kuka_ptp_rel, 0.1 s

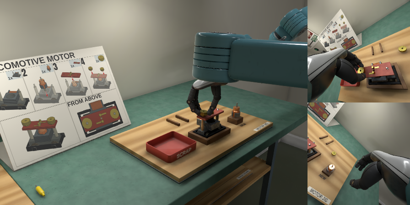R joints 119 54 -111 131 59 -77 91, 467 -212 171, 0 0 -100, 99 -15 0, 41, tips 15 19 124, 24 75 125, 7 75 125. L joints 97 17 -98 102 52 -93 108, 518 45 114, 0 -1 -100, -94 -34 0, 17, tips 15 -31 124, 25 -62 125, 6 -63 124. Torso joints 296. Base. Camera 114 822 472, 57 -74 -36, -79 -61 1

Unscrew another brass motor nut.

R: GRIP(41.0)
L: PTP_REL {A1 1.41, A2 -3.85, A3 -1.62, A4 -5.85, A5 5.54, A6 -3.18, A7 9.14}
L: GRIP(2.0)
